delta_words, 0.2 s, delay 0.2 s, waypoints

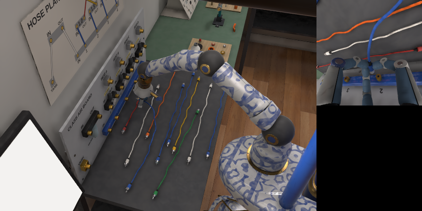R -92 1153 1129, -11 97 23, -92 -1 -40, 7, tips 0 -10 130, 8 11 131, -9 -4 129. Base. Camera 2029, -1 72 69, 100 1 0

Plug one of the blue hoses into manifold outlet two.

R left 29 down 12 away 9 ccw 3 close 6t500508494i487484487m516500489
